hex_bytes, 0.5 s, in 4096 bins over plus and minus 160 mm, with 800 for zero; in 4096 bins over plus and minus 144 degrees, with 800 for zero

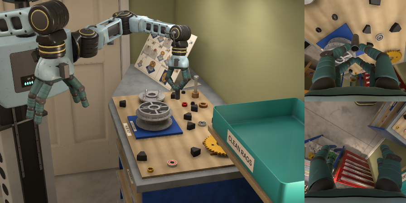R -227 414 876, 0 100 0, 72 0 70, 112, tips 19 -66 131, 19 66 131, -19 66 131, -19 -66 131. L 103 628 1535, -5 98 -19, 96 -1 -29, 14, tips 19 15 130, 19 -16 131, -19 -5 127, -19 6 127. Base. Camera 785, 0 41 91, 100 0 0

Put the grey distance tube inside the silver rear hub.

8008008008008008000008008008008008008008008008008008008003E75657DF800800800FF9800800800800800800800800800800800800800800800
